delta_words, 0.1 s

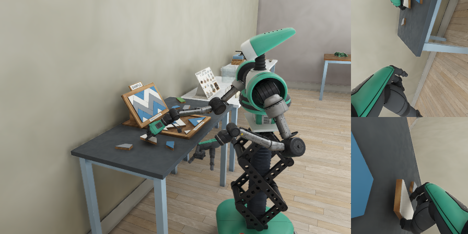R -183 730 1600, -52 74 44, -64 0 -76, 28, tips 15 17 124, 15 75 125, 7 44 63, -10 42 57, -22 42 52. L 101 661 1132, -36 76 -53, 83 0 -56, 72, tips 15 12 123, 15 -105 124, 6 -43 74, -10 -40 66, -22 -39 60. Base. Camera 773, -1 35 94, 100 3 0

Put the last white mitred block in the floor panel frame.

R right 10 up 24 away 28 ccw 3 close 15t501519496i502481496m500500500r500500500l500500499 L right 0 tipaway 0 close 1t500500500i500500501m500500500r500500500l500500500 B500500500
